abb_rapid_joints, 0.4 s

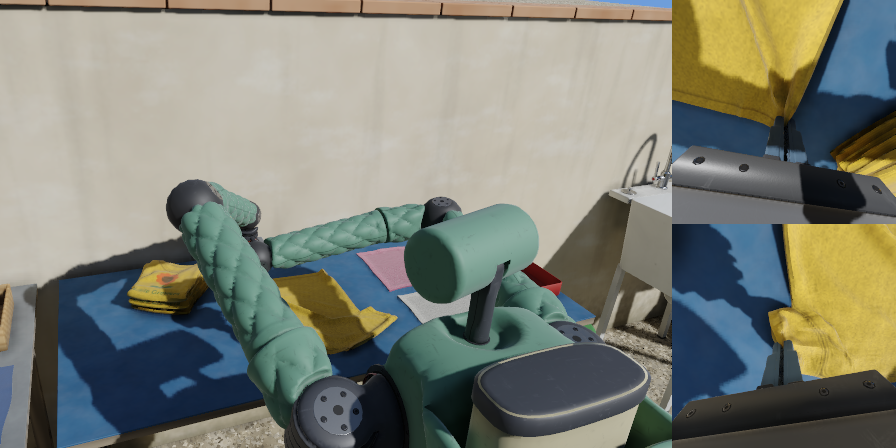R joints 98 9 -99 99 88 -80 90, 699 207 859, 14 2 -99, 0 -100 -2, 2. L joints 115 15 -143 69 133 -62 32, 978 151 838, 0 1 -100, 0 100 1, 3. Torso joints 521. Base. Camera -539 533 1736, 83 -37 -41, -38 -92 5
T_ROB_R: MoveAbsJ [98.2,9.1,-98.7,98.6,88.0,-80.3,89.8], vmax, fine, tool0;
T_ROB_R: g_MoveTo 2.4;
T_ROB_L: MoveAbsJ [114.8,14.5,-142.7,68.5,133.1,-62.4,31.7], vmax, fine, tool0;
T_ROB_L: g_MoveTo 3.4;
Set_torso [521.4];
Set_base [0.0,0.0,0.0];

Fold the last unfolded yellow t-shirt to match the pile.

T_ROB_R: MoveAbsJ [98.3,16.0,-95.7,103.4,89.3,-77.4,87.8], vmax, fine, tool0;
T_ROB_R: g_MoveTo 0.0;
T_ROB_L: MoveAbsJ [114.5,12.5,-140.8,67.7,127.5,-66.6,35.6], vmax, fine, tool0;
T_ROB_L: g_MoveTo 0.0;
Set_torso [520.3];
Set_base [0.0,0.1,0.0];
